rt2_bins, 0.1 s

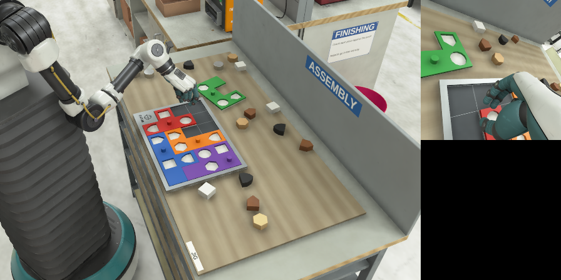R 429 -358 81, 0 0 -100, 34 -94 0, 21, tips 15 29 124, 24 65 125, 7 65 125, -10 41 63, -22 39 58. Base. Camera -493 -1172 1021, 58 44 -68, 61 -79 0

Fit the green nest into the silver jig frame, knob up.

0 151 127 127 128 129 138 198 128 128 128 128 128 128 128 128 128 128 128 128 128 128 129 128 128 128
